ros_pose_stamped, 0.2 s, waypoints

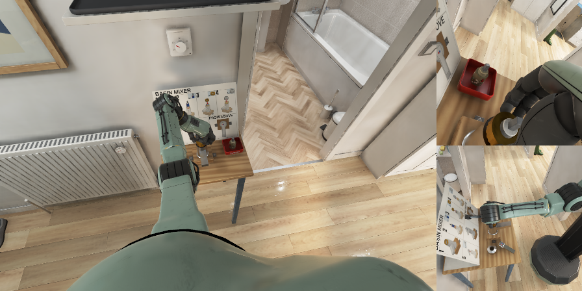R 671 -266 992, 2 -1 -100, -56 -83 0, 43, tips 19 25 149, 31 86 150, 8 87 150, -13 50 70. Camera 95 -37 1758, 53 -30 -80, -49 -87 0
pose: {position: {x: 0.6715, y: -0.2663, z: 0.9921}, orientation: {x: 0.955, y: -0.295, z: 0.008, w: 0.000}}
gripper: {position: 0.0430}
thumb: {thumb_x: 0.0188, thumb_y: 0.0245, thumb_z: 0.1486}
index: {index_x: 0.0309, index_y: 0.0865, index_z: 0.1499}
middle: {middle_x: 0.0084, middle_y: 0.0868, middle_z: 0.1498}
ring: {ring_x: -0.0134, ring_y: 0.0505, ring_z: 0.0704}

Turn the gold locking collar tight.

pose: {position: {x: 0.6709, y: -0.2660, z: 0.9936}, orientation: {x: 0.960, y: -0.279, z: 0.000, w: -0.002}}
gripper: {position: 0.0443}
thumb: {thumb_x: 0.0198, thumb_y: 0.0235, thumb_z: 0.1486}
index: {index_x: 0.0310, index_y: 0.0868, index_z: 0.1499}
middle: {middle_x: 0.0085, middle_y: 0.0874, middle_z: 0.1494}
ring: {ring_x: -0.0134, ring_y: 0.0506, ring_z: 0.0719}
